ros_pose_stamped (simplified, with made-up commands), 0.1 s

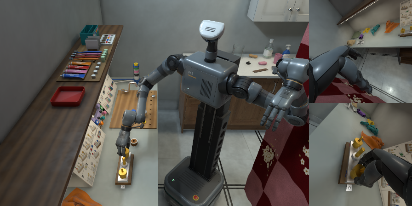R 562 -194 83, 0 1 -100, 94 34 0, 38, tips 16 19 123, 26 74 125, 6 73 124, -13 42 57. L 266 440 545, 0 0 -100, -100 0 0, 96, tips 17 13 122, 29 -106 123, 6 -107 125, -18 -107 121. Base. Camera 1124 594 1158, -58 -56 -60, -69 72 0
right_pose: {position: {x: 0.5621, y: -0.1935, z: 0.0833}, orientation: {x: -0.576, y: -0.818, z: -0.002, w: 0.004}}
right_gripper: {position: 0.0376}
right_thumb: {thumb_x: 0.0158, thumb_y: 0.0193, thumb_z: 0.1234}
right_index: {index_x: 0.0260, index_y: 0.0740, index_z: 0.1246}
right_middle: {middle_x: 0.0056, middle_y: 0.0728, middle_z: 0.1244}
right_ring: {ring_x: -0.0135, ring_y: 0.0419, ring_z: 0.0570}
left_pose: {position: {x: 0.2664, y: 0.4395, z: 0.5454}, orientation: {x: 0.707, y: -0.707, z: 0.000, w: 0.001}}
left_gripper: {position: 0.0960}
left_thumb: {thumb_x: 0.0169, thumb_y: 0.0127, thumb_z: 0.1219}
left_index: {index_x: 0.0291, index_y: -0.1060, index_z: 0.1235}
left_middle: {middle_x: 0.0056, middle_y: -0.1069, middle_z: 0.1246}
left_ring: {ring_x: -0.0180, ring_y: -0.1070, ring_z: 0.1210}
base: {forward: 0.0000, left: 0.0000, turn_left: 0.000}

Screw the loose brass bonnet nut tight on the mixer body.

right_pose: {position: {x: 0.5622, y: -0.1913, z: 0.0843}, orientation: {x: -0.757, y: -0.654, z: -0.003, w: 0.002}}
right_gripper: {position: 0.0229}
right_thumb: {thumb_x: 0.0194, thumb_y: 0.0372, thumb_z: 0.1195}
right_index: {index_x: 0.0250, index_y: 0.0647, index_z: 0.1227}
right_middle: {middle_x: 0.0056, middle_y: 0.0640, middle_z: 0.1219}
right_ring: {ring_x: -0.0133, ring_y: 0.0418, ring_z: 0.0570}
left_pose: {position: {x: 0.2658, y: 0.4411, z: 0.5449}, orientation: {x: 0.707, y: -0.707, z: 0.001, w: 0.001}}
